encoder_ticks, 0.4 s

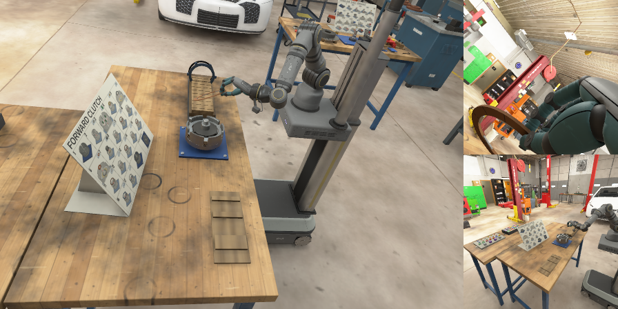R joints -30 33 25 99 -105 87 130, 524 244 1105, 69 -33 -65, 57 -32 76, 0, tips 14 30 106, 19 42 101, 3 40 99. Torso joints 588. Base. Camera 687 1273 1660, -19 -75 -63, -98 10 17
1708,2421,2336,3174,856,3038,3524,0,14,30,106,19,42,101,3,40,99,588,0,0,2048

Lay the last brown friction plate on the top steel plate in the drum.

1587,2618,2258,3092,706,3160,3560,0,15,45,101,17,36,98,4,35,96,588,0,0,2048
